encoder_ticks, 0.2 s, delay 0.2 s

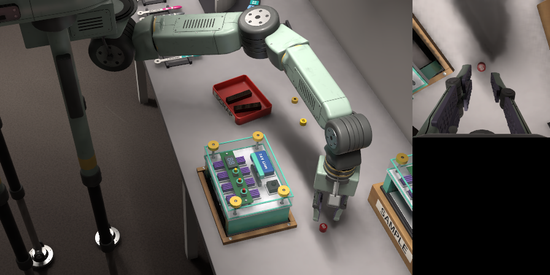R joints 20 102 94 69 77 91 32, 590 -512 73, -1 0 -100, 86 -51 -1, 30. Torso joints 618. Base. Camera 110 -1181 1135, 20 66 -73, 96 -28 0
2276,3208,3121,2829,2924,3078,2417,30,618,0,0,2048

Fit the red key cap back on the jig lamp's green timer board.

2270,3196,3130,2843,2936,3059,2410,30,618,0,0,2048
